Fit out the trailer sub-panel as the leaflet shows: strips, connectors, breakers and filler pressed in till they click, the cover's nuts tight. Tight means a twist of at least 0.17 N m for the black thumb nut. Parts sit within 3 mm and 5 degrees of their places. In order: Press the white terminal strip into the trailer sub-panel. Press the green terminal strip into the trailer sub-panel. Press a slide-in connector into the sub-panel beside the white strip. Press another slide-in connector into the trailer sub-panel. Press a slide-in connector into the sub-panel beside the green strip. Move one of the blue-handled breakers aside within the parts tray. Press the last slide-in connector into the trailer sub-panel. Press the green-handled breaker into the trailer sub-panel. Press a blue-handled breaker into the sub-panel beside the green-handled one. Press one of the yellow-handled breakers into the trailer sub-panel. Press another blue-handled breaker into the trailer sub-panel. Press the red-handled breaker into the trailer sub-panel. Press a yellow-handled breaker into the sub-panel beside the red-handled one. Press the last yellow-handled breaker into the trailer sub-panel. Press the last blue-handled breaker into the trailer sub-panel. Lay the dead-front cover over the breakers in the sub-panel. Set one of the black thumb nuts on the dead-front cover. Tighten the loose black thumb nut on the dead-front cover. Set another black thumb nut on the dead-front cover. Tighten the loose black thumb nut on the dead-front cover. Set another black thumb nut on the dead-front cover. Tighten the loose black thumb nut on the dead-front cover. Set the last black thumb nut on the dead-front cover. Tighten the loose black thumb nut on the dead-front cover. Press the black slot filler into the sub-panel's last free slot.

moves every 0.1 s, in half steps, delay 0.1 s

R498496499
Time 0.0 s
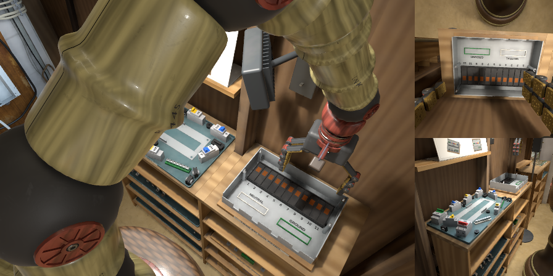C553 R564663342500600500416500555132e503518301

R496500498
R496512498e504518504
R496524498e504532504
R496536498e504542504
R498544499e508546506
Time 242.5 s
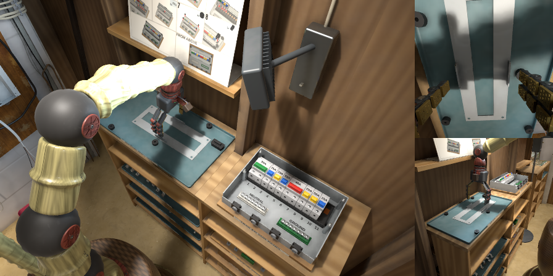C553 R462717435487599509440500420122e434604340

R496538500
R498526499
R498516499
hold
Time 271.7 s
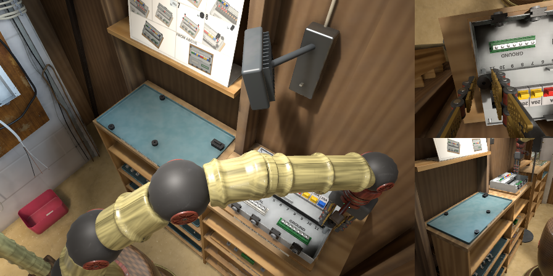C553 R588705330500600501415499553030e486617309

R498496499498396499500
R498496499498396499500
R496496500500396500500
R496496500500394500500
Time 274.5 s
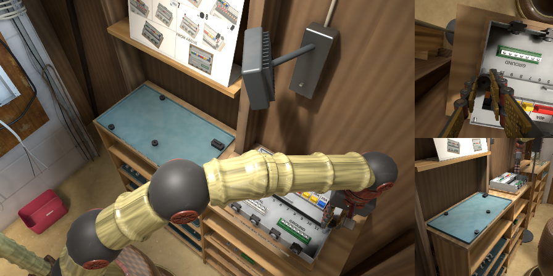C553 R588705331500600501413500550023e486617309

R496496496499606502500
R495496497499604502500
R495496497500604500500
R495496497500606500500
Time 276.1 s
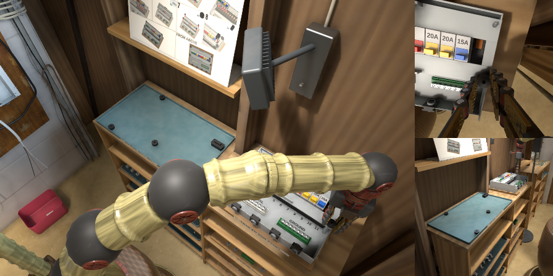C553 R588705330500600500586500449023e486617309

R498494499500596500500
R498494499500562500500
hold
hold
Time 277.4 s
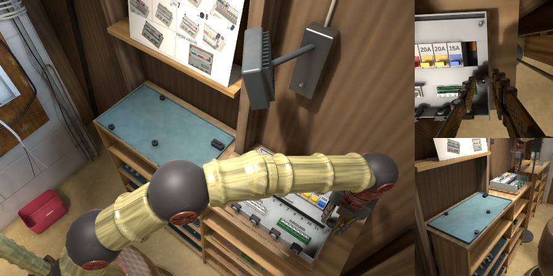C553 R588705330500600501589501454030e486617309

R498496499498394499500
R496496498498394499500
R496496500500396500500
R496496500500396500500
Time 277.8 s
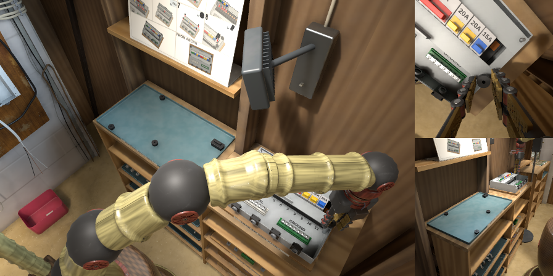C553 R588705330500600500595500531030e486617309

R498496499500396500500
R498496499500396500500
R498498499500396500500
R496496498500396500500
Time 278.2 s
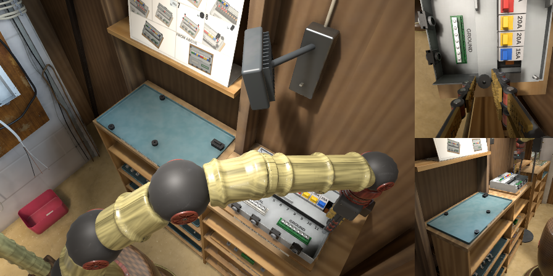C553 R588705330500600500554500584030e486617309

R496496498500394500500
R498496499500394500500
R497496501500396500500
R497496501500396500500
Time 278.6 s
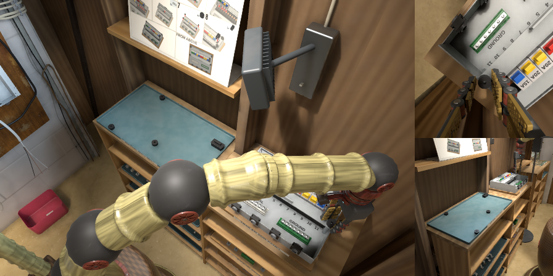C553 R588705330499600501468499595030e486617309

R496496500501396498500
R496496498501396498500
R496496498500396500500
R498496499498396499500
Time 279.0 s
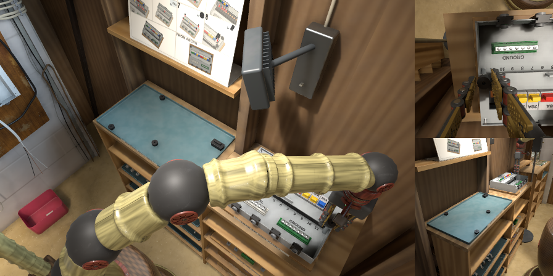C553 R588705330500600501415499553030e486617309

R500496500499396497500
R497496501500394500500
R496496500500394500500
R496496498500396500500
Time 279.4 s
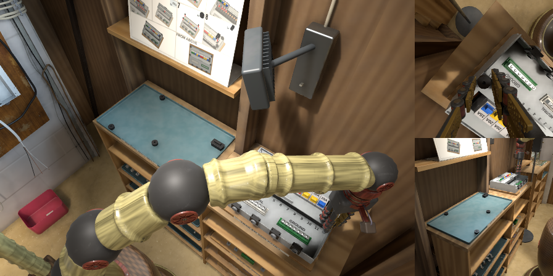C553 R588705330500600501405500468030e486617309

R496496498500396500500
R498496499501396498500
R497496501501396498500
R496494500500402500500
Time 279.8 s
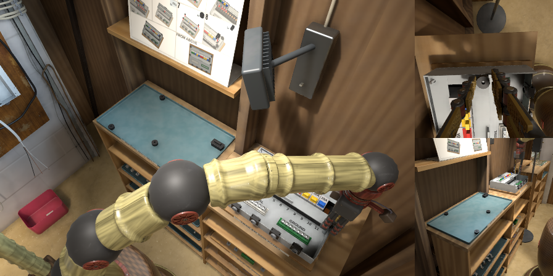C553 R588705330500600501456501410030e486617309

R496496500500438500500
R498496499
hold
hold
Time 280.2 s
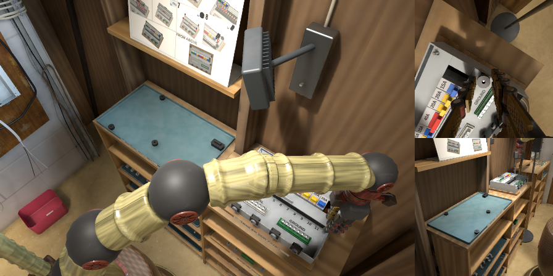C553 R588705330500600501491501400030e486617309

R498496499500504500488
R498496499500510500500
R497496501500526500500
R496496500500544500500
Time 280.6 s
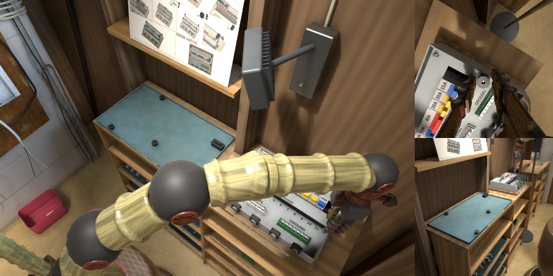C553 R588705330499600501488501401030e486617309

R496496498500568500500
R496496498500592500500
R496496498500602500500
R496496498500604500493
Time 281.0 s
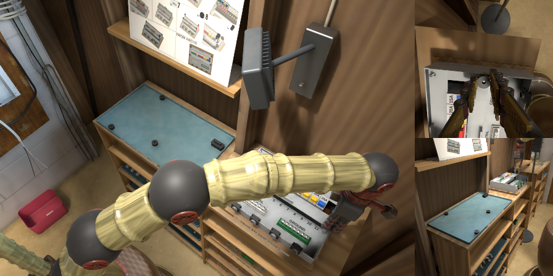C553 R588705331500600501434501425023e486617309

R496496498500606500504
R496496498500606500500
R496496498500604500500
R496496498500604500500
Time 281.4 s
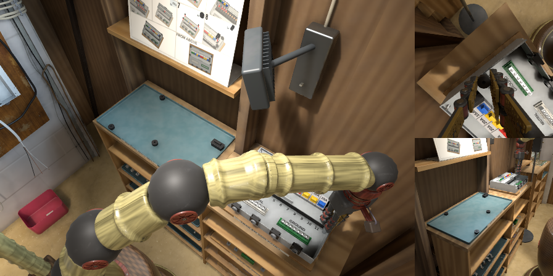C553 R588705331500600501400500493023e486617309

R496496498500604500500
R496496498500604500500
R496496498502604501500
R496496498502606501500
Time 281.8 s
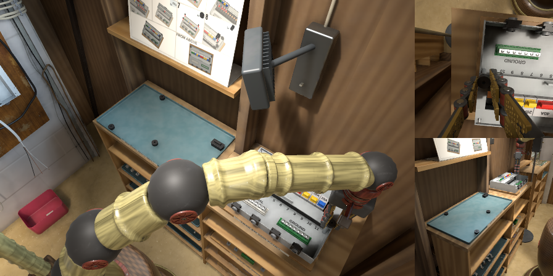C553 R588705331500600500418500558023e486617309

R496496498502606501500
R496496498500604500500
R496496498500604500500
R496496498502604501500
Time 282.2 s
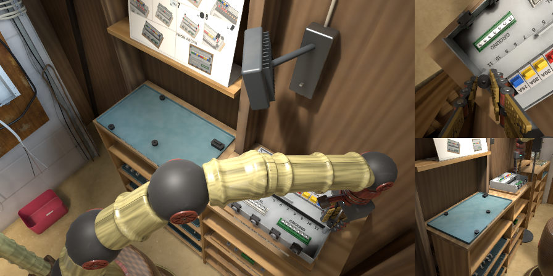C553 R588705331500600500484500599023e486617309

R496496498502604501500
R496496498500606500500
R496496498500606500500
R496496498500604500500
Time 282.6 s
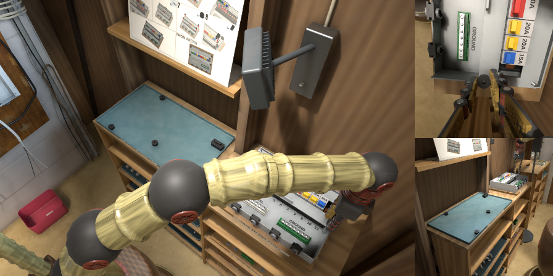C553 R588705331500600501558500581023e486617309

R496496498500604500500
R496496498500604500500
R496496498500606500500
R496496498500606500500
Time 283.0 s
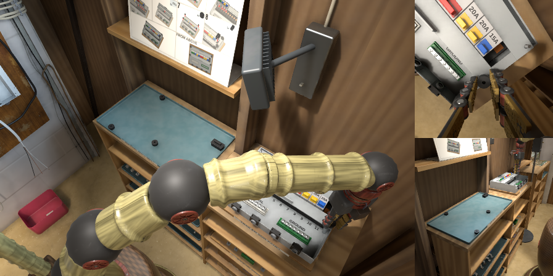C553 R588705331500600501600500506023e486617309

R496496498500604500500
R496496498500604500500
R496496498500604500500
R496496498500598500500
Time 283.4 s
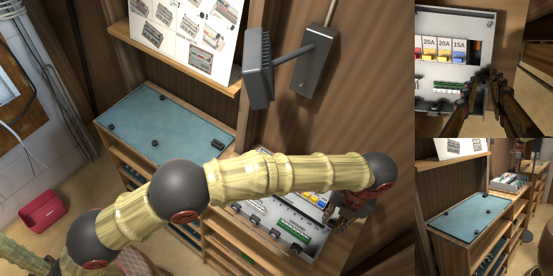C553 R588705331500600500575500434023e486617309

R496496498500562500500
hold
hold
hold
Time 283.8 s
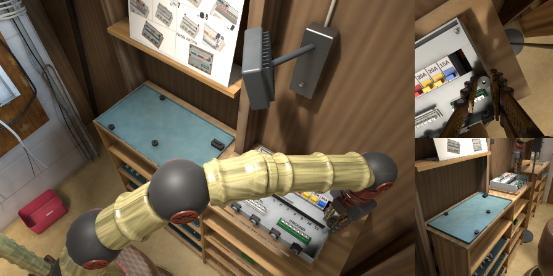C553 R588705331500600500546500411023e486617309

R496496498500496500510
R496496498500490500506
R496496498500474500500
R496496498500456500500
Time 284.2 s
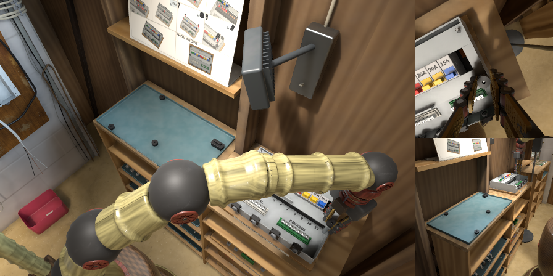C553 R588705330500600500550500413026e486617309

R497496501500430500500
R497496501500406500500
R498496499500396500500
R498496499500396500500
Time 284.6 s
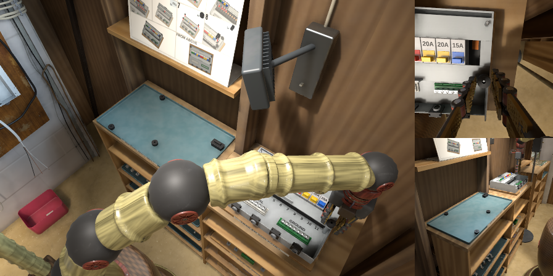C553 R588705330500600500589501455029e486617309

R498496499500396500500
R496496500500396500500
R496496500500396500500
R496496498500396500500
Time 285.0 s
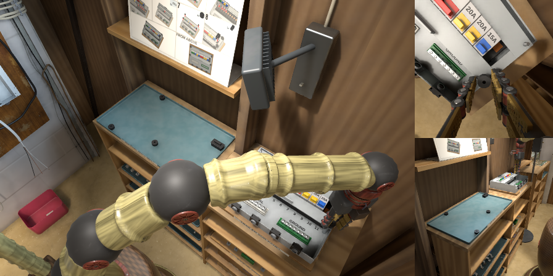C553 R588705330500600500592500540029e486617310

R498496499500396500500
R498496499500396500500
R497496501500394500500
R496496498500394500500
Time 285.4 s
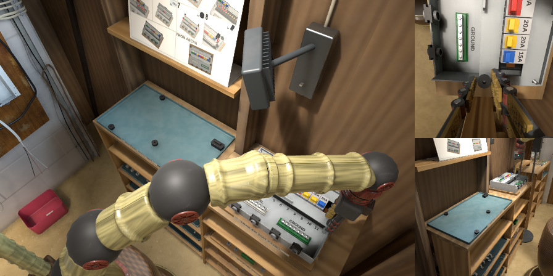C553 R588705330499600500536500593029e486617310

R496496498500396500500
R498496499501396498500
R497496501501396498500
R496496500500396500500
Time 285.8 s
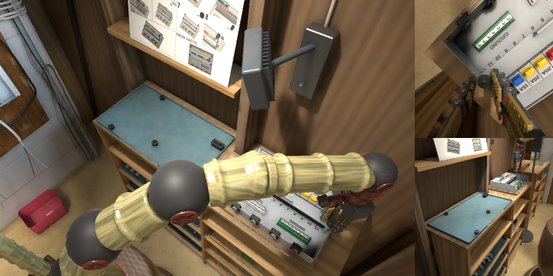C553 R588705330500600501459499591029e486617309

R498496499500396500500
R498496499500396500500
R498496499498396499500
R496496500498394499500
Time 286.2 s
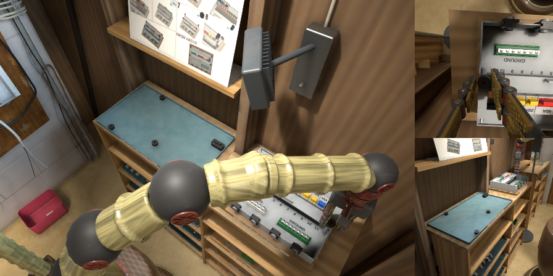C553 R588705330500600501407499536029e486617309

R496496500500394500500
R498496499500396500500
R498496499501396498500
R498496499501396498500
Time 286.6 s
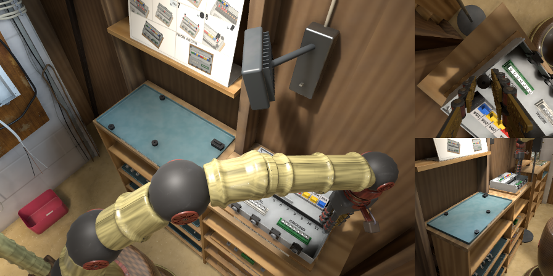C553 R588705330500600500405500468029e486617309

R496496498500396500500
R496496500500396500500
R497496501500396500500
R498494499500402500500
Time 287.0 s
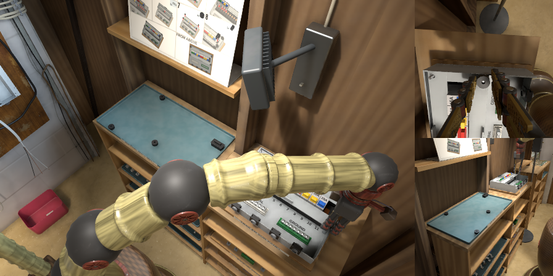C553 R588705330499600501464500407029e486617309

R498496499501438498500
hold
R496496500500498500500
hold
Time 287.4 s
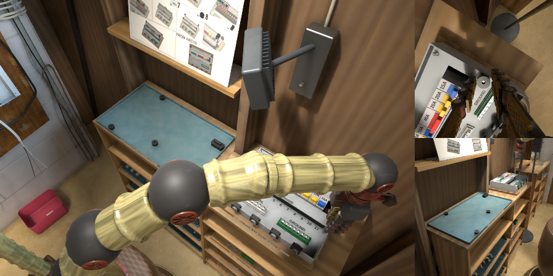C553 R588705330500600501491501400029e486617309

hold
R498496499500504500489
R496496498500510500500
R496496498500524500500
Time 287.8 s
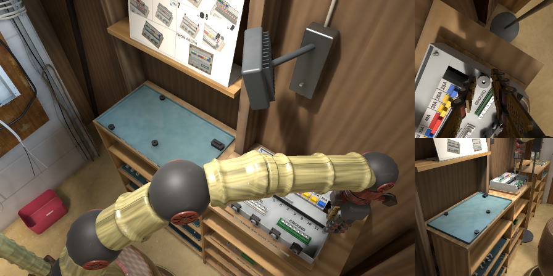C553 R588705330499600501489501401029e486617309

R496496498500542500500
R498496499500570500500
R497496501500594500500
R496496498500604500500
